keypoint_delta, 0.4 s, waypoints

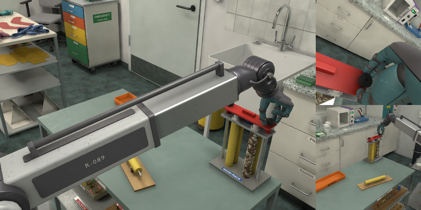R 376 542 877, -1 100 1, 91 0 42, 31, tips 15 25 121, 23 70 123, 6 70 123, -8 29 70, -18 31 61. Base. Camera 818, 1 49 87, 100 -2 0

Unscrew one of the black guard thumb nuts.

R500499501497501541508500456t500500500i500500500m500501500r500502506l500501508 B500500499
